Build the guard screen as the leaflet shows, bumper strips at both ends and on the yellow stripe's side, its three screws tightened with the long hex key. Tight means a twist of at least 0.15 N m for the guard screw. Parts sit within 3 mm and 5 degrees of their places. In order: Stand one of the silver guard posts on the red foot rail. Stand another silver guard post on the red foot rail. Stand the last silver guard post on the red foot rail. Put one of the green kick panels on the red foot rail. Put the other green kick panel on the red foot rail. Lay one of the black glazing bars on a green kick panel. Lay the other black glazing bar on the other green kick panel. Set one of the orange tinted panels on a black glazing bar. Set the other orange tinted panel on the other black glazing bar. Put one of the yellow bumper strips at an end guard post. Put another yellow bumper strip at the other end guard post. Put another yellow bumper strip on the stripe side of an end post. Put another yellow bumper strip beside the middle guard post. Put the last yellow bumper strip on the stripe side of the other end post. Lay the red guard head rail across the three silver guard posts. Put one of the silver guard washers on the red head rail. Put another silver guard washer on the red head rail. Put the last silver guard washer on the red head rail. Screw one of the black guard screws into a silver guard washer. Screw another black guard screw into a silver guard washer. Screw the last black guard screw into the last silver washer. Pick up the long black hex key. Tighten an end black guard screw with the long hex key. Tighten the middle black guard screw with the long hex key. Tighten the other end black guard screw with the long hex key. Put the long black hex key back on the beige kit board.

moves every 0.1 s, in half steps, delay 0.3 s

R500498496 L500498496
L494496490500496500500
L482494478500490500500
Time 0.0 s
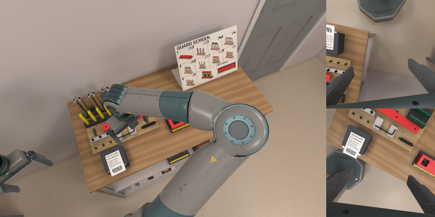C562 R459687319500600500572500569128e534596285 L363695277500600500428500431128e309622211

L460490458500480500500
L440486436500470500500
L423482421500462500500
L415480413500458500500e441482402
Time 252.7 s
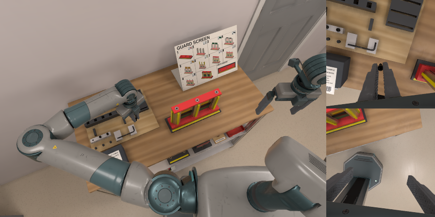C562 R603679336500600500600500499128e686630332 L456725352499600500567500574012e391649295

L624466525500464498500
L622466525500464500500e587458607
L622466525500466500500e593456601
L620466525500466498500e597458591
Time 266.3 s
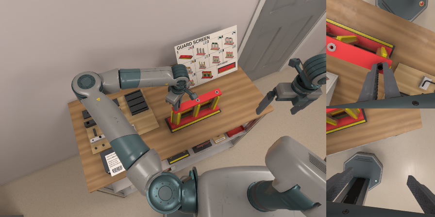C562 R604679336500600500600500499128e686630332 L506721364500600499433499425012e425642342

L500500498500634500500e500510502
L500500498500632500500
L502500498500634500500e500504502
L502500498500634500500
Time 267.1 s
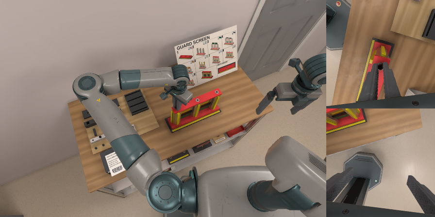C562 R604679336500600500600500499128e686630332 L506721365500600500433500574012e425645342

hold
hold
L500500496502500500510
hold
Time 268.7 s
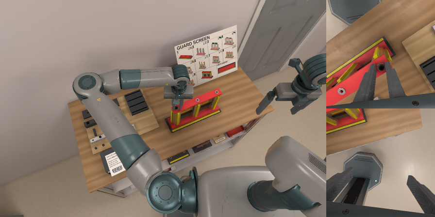C562 R604679336500600500600500499128e686630332 L506721365499600500400499493022e425644342

L498498496500366500500
L500498498500366500500e502490500
L500500498500368500500
L500498498500368500500
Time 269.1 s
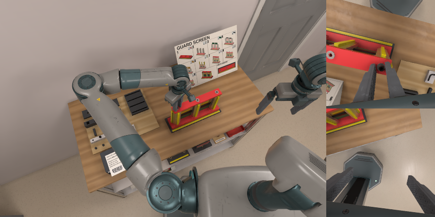C562 R604679336500600500600500499128e686630332 L506721365500600500439500421022e425643342

L500498498500366500500e502492500
L500498498502366500500
L500498498502366500500
L500498498500368500500e500496500
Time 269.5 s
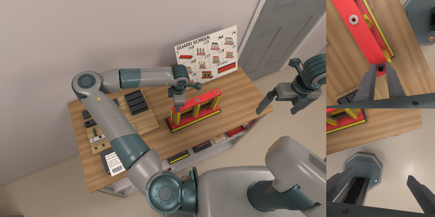C562 R604679336500600500600500499128e686630332 L506721364500600499517499401022e425641342

L500498498500368500500
L500498498500366500500e506490502
L500500498500366500500
L500498498500366500500
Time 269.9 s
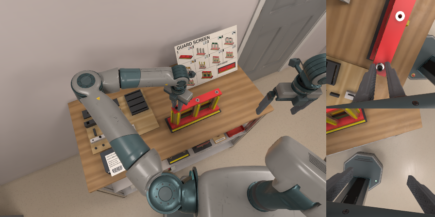C562 R604679336500600500600500499128e686630332 L506721364500600500585500447022e425640342

L500498498500368500500e506490502
L500498498500368500500
L500498498500366500500
L500500496500366500500
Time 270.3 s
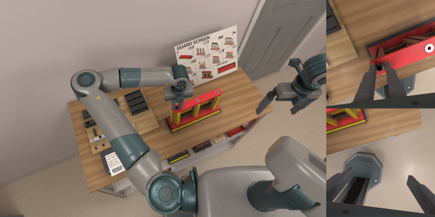C562 R604679336500600500600500499128e686630332 L506721365501600500596500528022e426639342

L498498498500374500500e506492502
L498498498500414500500
L500498498500458500500
hold
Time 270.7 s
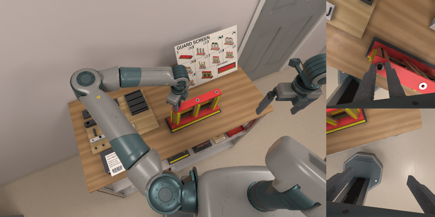C562 R604679336500600500600500499128e686630332 L506721365500600500544500590022e426637342

L500498498500498502478
hold
L500498498500500500500
hold
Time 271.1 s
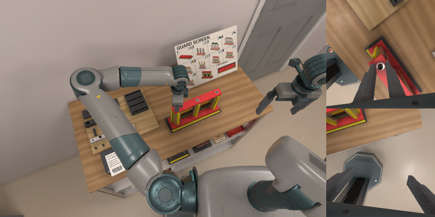C562 R604679336500600500600500499128e686630332 L506721365500600500507500600022e426636342

L500498498500508500500
L500498498500546500500
L500498498500590500500
L500498498500620500500e496508500
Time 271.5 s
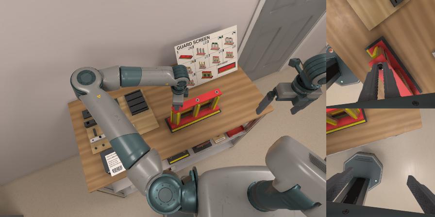C562 R604679336500600500600500499128e686630332 L506721365500600500507500600011e426636342

L500498498500630500500
L500498498500634500500
L500498498502634500500e496510500
L500500498502634498500
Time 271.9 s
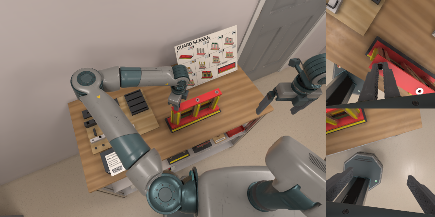C562 R604679336500600500600500499128e686630332 L506721365500600500550500587011e426637342

L500500498500634498500e498506500
L500500498500634500500
L500500498500632500500
L502500498500632500500e498510502
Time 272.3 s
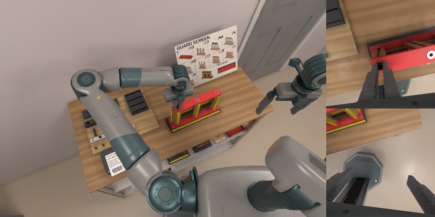C562 R604679336500600500600500499128e686630332 L506721364500600500598500521011e426639342

L500500498500634498500
L500500498500634498500e500504500
L500500498500634498500
L502500498500632500500
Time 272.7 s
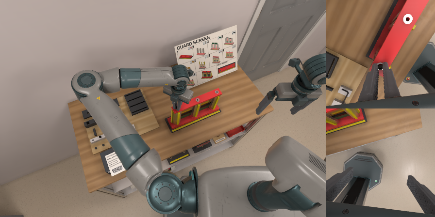C562 R604679336500600500600500499128e686630332 L506721364500600500581500442011e426640342

L502500498500632500500
L502500498500634500500e498506502
L500500498500634498500
L500500498500634498500
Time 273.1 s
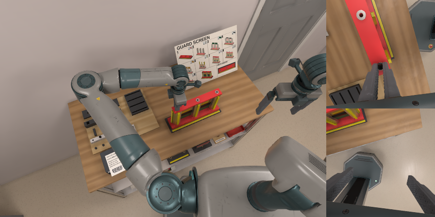C562 R604679336500600500600500499128e686631332 L506721364500600499511499401011e425641342

L500500498500634500500
L502500498500634500500e502508504
L502500498502632500500
L500500498500632500500
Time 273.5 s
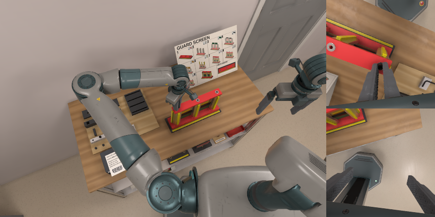C562 R604679336500600500600500499128e686630332 L506721364500600499434499425011e425643342

L500500498500634500500e502506502
L500500498500634498500
L500500498500634498500
L500498498500634500500e500508502
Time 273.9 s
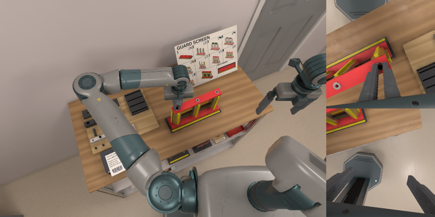C562 R604679336500600500600500499128e686630332 L506721365499600500400499499011e425644342

L500498496500626500500
L500498496500586500500
L500498498502542500500
hold
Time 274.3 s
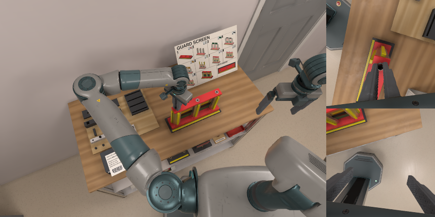C562 R604679336500600500600500499128e686630332 L506722365500600500433500574011e425645342

hold
hold
L500498498500500500511
hold
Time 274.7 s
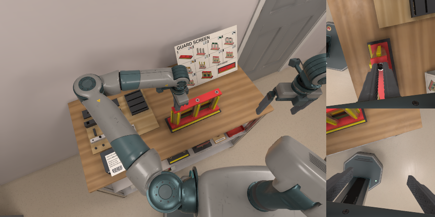C562 R604679336500600500600500499128e686630332 L506722365500600500465500594011e425646342

hold
hold
L500498498500474500500e500492500
L500498498500430500500
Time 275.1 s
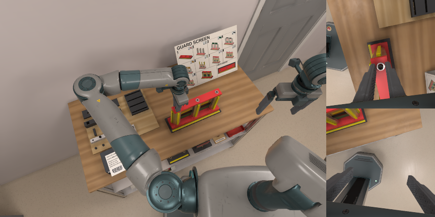C562 R604679336500600500600500499128e686630332 L506722365500600500465500594022e425646342

L500498498500392500500
L500500496500374500500e504496502
L500500496500368500500
L500498498500366500500
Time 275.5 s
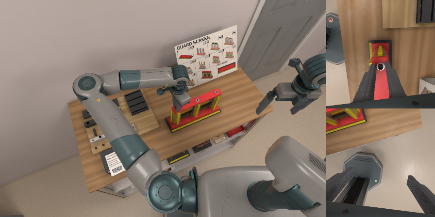C562 R604679336500600500600500499128e686630332 L506721365500600500443500582022e425645342

L500498498500366500500e500494500
L500498498500366500500
L500498498500368500500
L500498498500368500500e500494500
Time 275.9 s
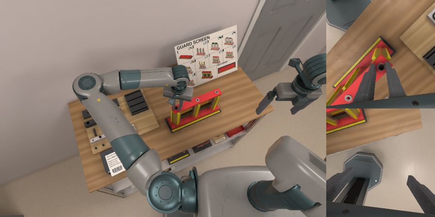C562 R604679336500600500600500499128e686630332 L506722365500600500401500514022e425644342

L500498498500366500500
L500498498500366500500
L500498496500366500500e502492500
L500500498500368500500
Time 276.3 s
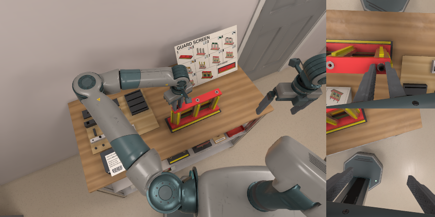C562 R604679336500600500600500499128e686630332 L506722365500600500423500436022e425643342

L500498498500368500500
L500498498500366500500
L498498498502366500500e502494500
L498500498502366500500
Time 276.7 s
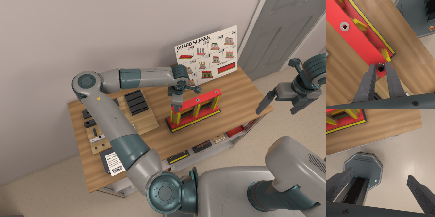C562 R604679336500600500600500499128e686630332 L506722365500600499496499400022e425642342

L500498498500368500500e502490500
L500498498500368500500
L500498498500366500500
L500498496500366500500e506492502
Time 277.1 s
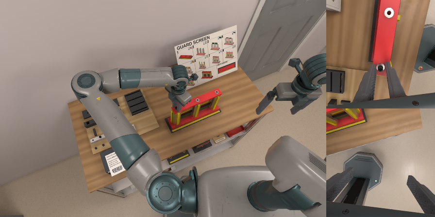C562 R604679336500600500600500499128e686630332 L506722365500600500572500431022e425641342

L500498496500366500500
L500498498500368500500
L500498498500368500500e506490502
L500498498500366500500
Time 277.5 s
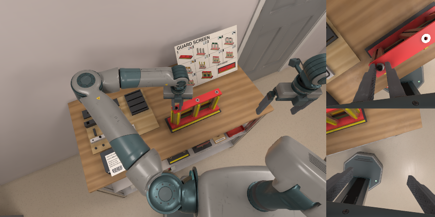C562 R604679336500600500600500499128e686630332 L506722365500600500600500507022e425640342

L500498498500366500500
L500500498500366500500
L500498498500392500500e504494502
L500498498500436500500
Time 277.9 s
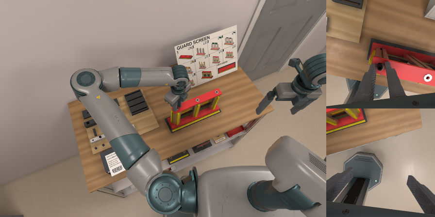C562 R604679336500600500600500499128e686630332 L506722365500600500562500579022e426637342

hold
hold
L498498498500500500478
hold
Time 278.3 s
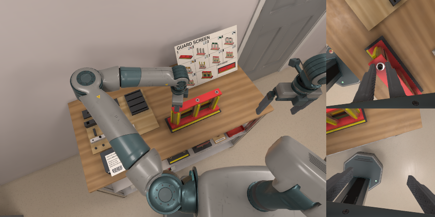C562 R604679336500600500600500499128e686630332 L506722365500600500508500600022e426637342

hold
hold
L500498498500526502500
L500498498500570502500
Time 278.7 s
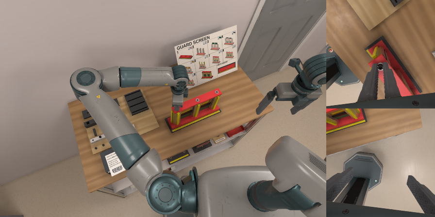C562 R604679336500600500600500499128e686630332 L506722365500600500507500600012e426636342

L500500498500608500500e500508502
L500500498500626500500
L500500498500632500500
L500500498500634500500e498510502
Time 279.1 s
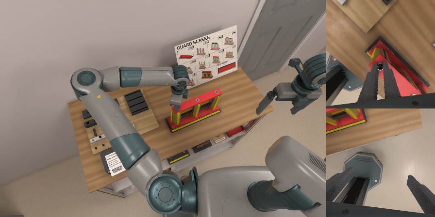C562 R604679336500600500600500499128e686630332 L506722365500600500532500595012e426637342

L500500498500634500500
L500500498502632498500
L500500498502632498500e500508500
L500500498500634498500
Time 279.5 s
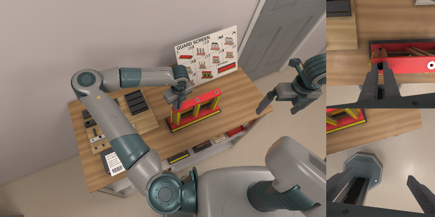C562 R604679336500600500600500499128e686630332 L506722364500600500591500541012e426638342

L502500498500634500500
L502500498500634500500e502512504
L502500498500634500500
L500500498500634498500e500506500
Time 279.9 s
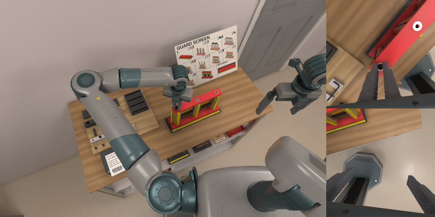C562 R604679336500600500600500499128e686630332 L506722364500600500592500460012e425640342

L500500498500632498500
L500500498500632498500
L502500498500634500500e498506502
L502500498500634500500
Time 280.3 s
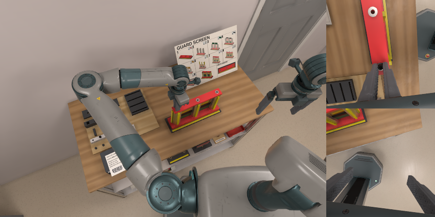C562 R604679336500600500600500499128e686630332 L506722364500600499531500405012e426641342

L502500498500634500500
L502500498500634498500e502508502
L500500498500634498500
L500500498500632498500
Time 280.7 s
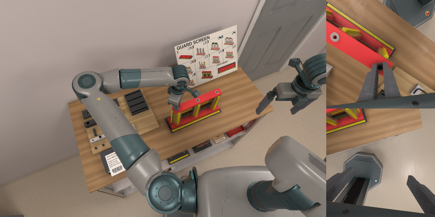C562 R604679336500600500600500499128e686630332 L506722364499600499451499413012e426642342

L500500498500632498500e498508500
L500500498502634500500
L500500498502634500500
L500500498500634500500e500508502
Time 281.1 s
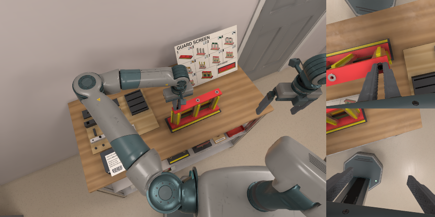C562 R604679336500600500600500499128e686631332 L506722365500600499402499478012e425643342

L500500498500632500500
L500500498500632500500
L500500498500608500500e502502502
L500500498500564500500
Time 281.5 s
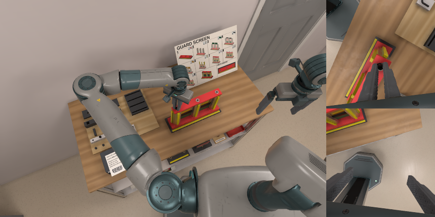C562 R604679336500600500600500499128e686630332 L506722365500600500419500558012e425645342

hold
L500500498502506500500
hold
hold
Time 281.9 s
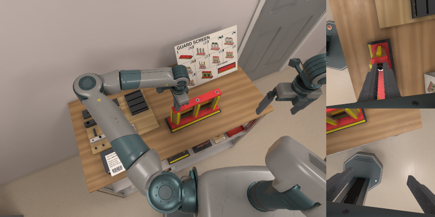C562 R604679336500600500600500499128e686630332 L506722365500600500464500593012e425645342

L500500498500500500510
hold
hold
hold
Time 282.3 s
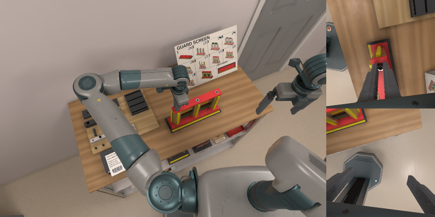C562 R604679336500600500600500499128e686630332 L506722365500600500465500594012e425645342

L500496496502474500500
L500494496502430500500
L500494498500392500500
L500494498500374500500e504494502
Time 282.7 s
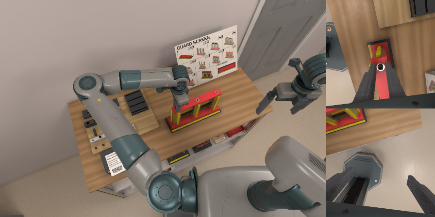C562 R604679336500600500600500499128e686630332 L506722365499600500465500594022e425645343

L500496498500368500500
L500494498500366500500
L500494498500366500500e500492500
L500494498500366500500
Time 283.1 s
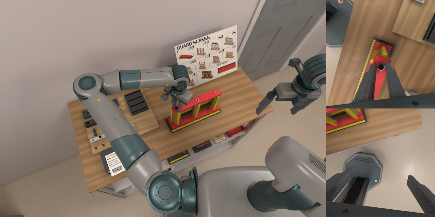C562 R604679336500600500600500499128e686630332 L506721365499600500415500553022e425645342

L500494498502368500500
L500494498500368500500e498490498
L498494498500366500500
L498494498500366500500
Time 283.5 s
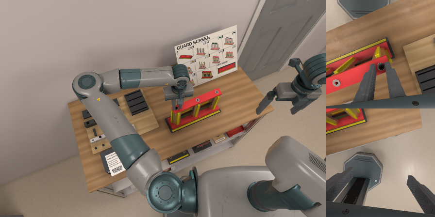C562 R604679336500600500600500499128e686630332 L506721365500600499404499472022e425643342

L498486496500390500500
L496472496502434500500e498480494
L482468494500464500500
L458478488500470500500
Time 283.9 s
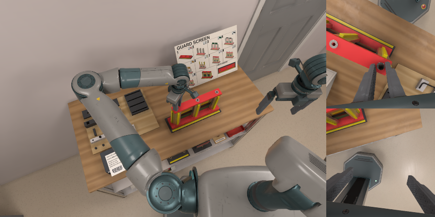C562 R604679336500600500600500499128e686630332 L506720365500600499456499410022e425641342

L438496484500464500503
L426516482500460500500
L424528483500458500500
L424534483500456500500
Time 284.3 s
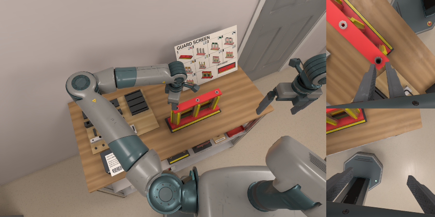C562 R604679336500600500600500499128e686630332 L502716364500600500483500402023e423638339

L424534483500456500500e446524440
L424534483500456500500e452522440
L424532483500458500500e454520438
L426532482500458502500
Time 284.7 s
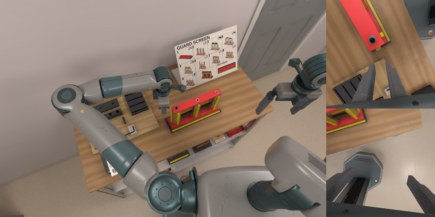C562 R603679336500600500600500499128e686630332 L488721361500600500510500400025e412642329

L426532482500456502500
L426534480500456502500
L424534483500456500500
L424532483500456500500
